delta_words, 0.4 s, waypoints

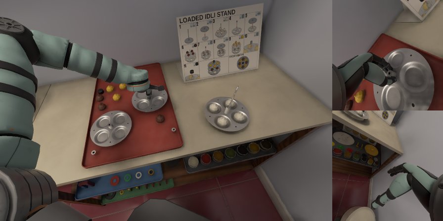R 455 435 -43, -9 100 -4, 38 7 92, 81, tips 13 -10 103, 18 89 104, 3 90 105. L -120 475 463, 0 100 0, 11 0 -99, 18, tips 13 -24 105, 20 -53 106, 5 -55 105. Base. Head 22 41. Camera 507, -6 79 61, 100 8 0

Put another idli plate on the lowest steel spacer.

R right 0 L right 0 tipaway 0 close 18t500499499i500504499m500508500 B500500500
